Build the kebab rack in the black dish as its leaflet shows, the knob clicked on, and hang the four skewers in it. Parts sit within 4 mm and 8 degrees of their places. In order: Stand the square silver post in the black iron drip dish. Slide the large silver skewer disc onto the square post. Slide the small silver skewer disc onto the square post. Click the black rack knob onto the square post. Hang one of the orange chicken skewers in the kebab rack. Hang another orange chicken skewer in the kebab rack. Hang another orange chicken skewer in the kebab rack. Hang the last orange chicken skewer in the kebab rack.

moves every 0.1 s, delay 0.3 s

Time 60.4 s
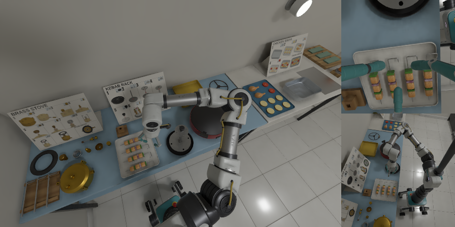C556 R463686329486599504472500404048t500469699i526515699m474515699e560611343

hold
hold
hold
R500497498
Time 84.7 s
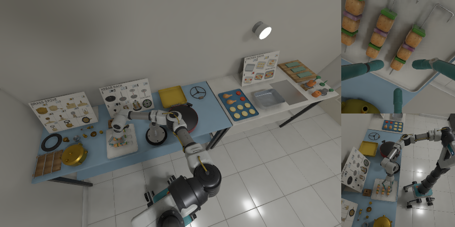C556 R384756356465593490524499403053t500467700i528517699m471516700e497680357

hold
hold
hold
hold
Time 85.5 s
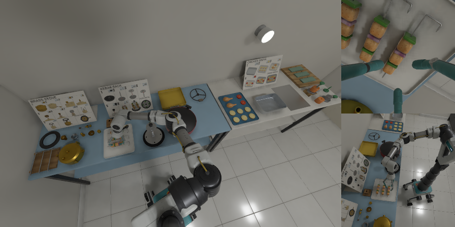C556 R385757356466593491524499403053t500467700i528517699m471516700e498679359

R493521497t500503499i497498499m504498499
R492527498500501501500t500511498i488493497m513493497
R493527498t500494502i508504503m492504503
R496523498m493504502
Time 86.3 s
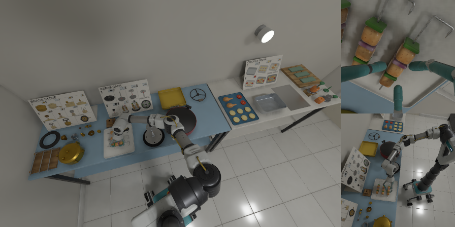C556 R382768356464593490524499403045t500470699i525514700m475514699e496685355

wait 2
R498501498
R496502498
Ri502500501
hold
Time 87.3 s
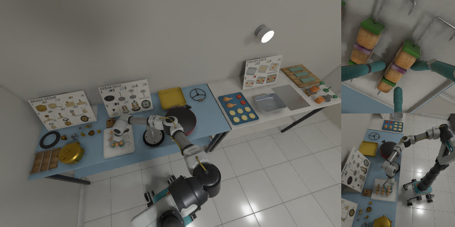C556 R381771356465593491524499403047t500469699i525515699m474515699e494687354

Rt500505500i498498501m504498500
Rt500505500i497498501
Rt500505500i497498501m504498500
Rt500505500i497498501m504498500
Rt500501500i497497500m504498500
Rt500499500i501500500m504497500
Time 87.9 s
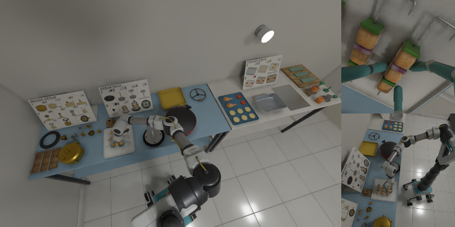C556 R381772356465593491524499403039t500474699i521513699m477513699e494687354

Rm504497500
Rm504497500
Rt500502499i500499500m501499499
Rt500509498i492494498m507495497
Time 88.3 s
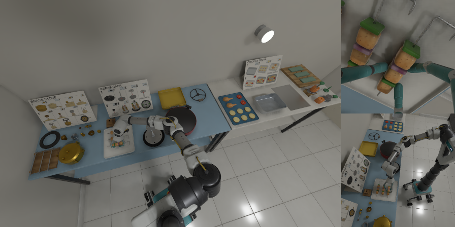C556 R382772356465593491524500403033t500474700i519512699m482511700e494687354

Rt500515496i484490495m515490494
Rt500518495i481487493m519488493
Rt500513497i492492497m508491497
Rt500514496i500492499m501491499
R500498499t500512497i498493498m503493498
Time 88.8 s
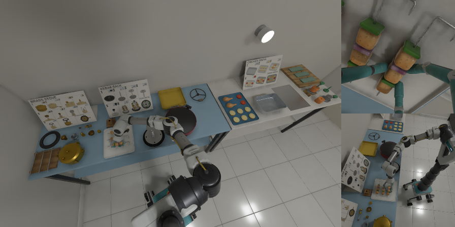C556 R382772356465593491524500403026t500476699i514511698m487510698e494687354

R500497499i497493498
R500494499
R499491498
R499487498
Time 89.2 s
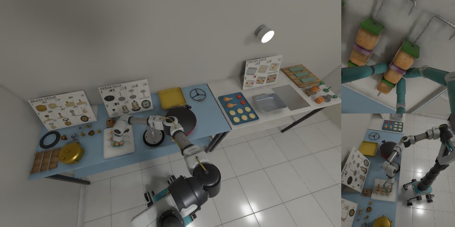C556 R382772356465593491524500403020t500476699i508510697m493510697e495687354

R499485498
R500481499i496493497m504492497
R500479499t500514496i494491497m506491497
R500479499t500516495i492490496m508489496
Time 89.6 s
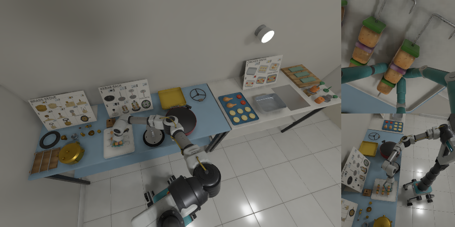C556 R382769356465593491524500403019t500476699i508510697m494510697e495685355

R500483499t500517495i491490496
R500489498
R500494498
hold
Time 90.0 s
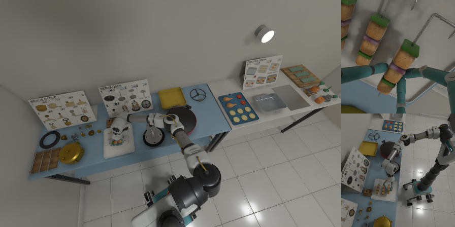C556 R382763356465593491524500403019t500476699i507509696m494510696e495683356

hold
hold
hold
hold
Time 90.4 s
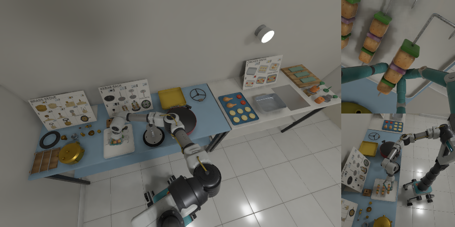C556 R382761356465593491524500403018t500476699i506509696m494510696e496682357

R500499499
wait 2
R503497499501498498500
R506495500502495495500
R509491500503491492500i493489496m508488495
R512489500505488489500
R514488501506485486500
R515488501507484485500
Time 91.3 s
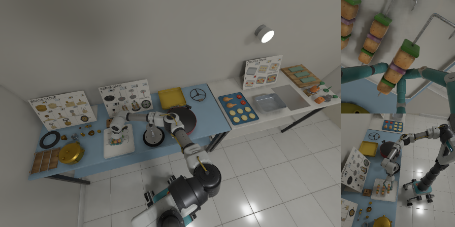C556 R383760356467594491526500403018t500476699i506509696m494510696e495681357

R515487501508483485500
R516488500509483485500
R516488500510484485500
R516489499511484486500
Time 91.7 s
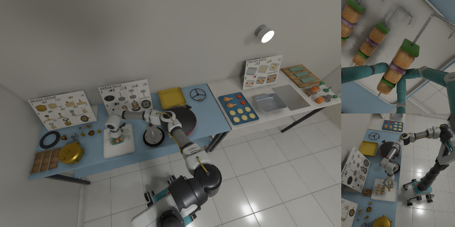C556 R389757357485599493544501410018t500476699i506509696m495509696e488673356

R516490499512484487500
R516491498512483487500
R517491499513483487500
R516492498513484488500
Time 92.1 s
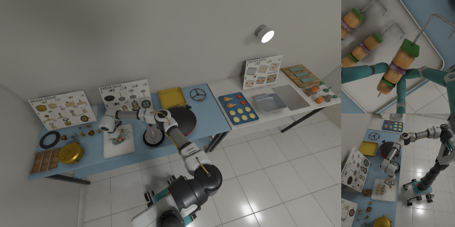C556 R396753358503600504561501421018t500476699i506509696m495509696e482666354

R517492498514484489500
R517492498514484490500i494489496m507488496
R517492498514484491500
R517493498515484491500
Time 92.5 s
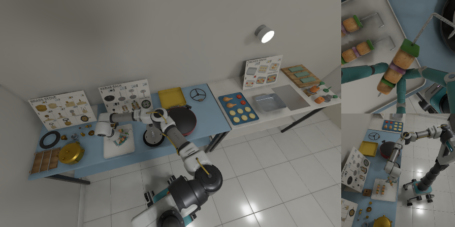C556 R403750359515597521576502435018t500476699i506509696m495509696e479661353

R518494497515483492500
R518494497516483493500
R518494498516484494500
R518494498516484495500
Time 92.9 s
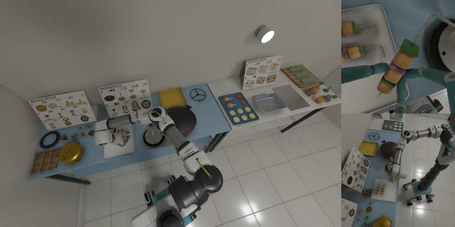C556 R409748360519590538586503450018t500476699i506509696m495509696e478657353

R518495498516484495500
R519495497517484496500
R520495498517484497500
R520495498517484498500m506487496
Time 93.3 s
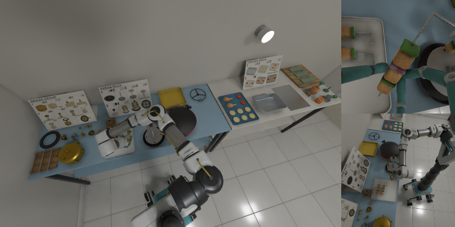C556 R415746361516580558595503469018t500476699i506509696m494509696e477651353

R520495498517484499500
R520495498517484500500
R520495499517484501500
R521495500517484502500
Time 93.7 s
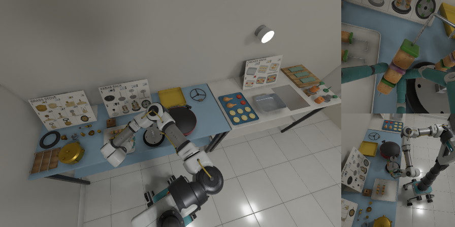C556 R422743362504563577600504492018t500476699i506509696m494509696e476646353

R522497502516485502500
R524499504515486502500i495488497
R525503507510491501500
R525507510506495501500
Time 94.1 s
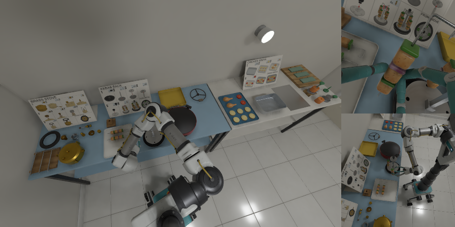C556 R428741363486546588599504513018t500476699i506509696m494509696e475644351

R523509512
R520508511
R513505506
hold
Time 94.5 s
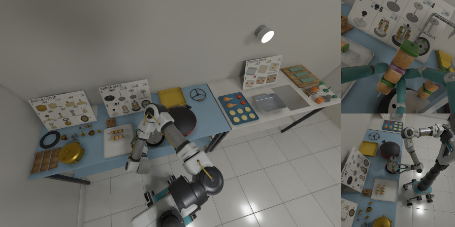C556 R435741366476536590597504524018t500476699i506509696m494509696e475645352

hold
hold
R502500500
R505501501
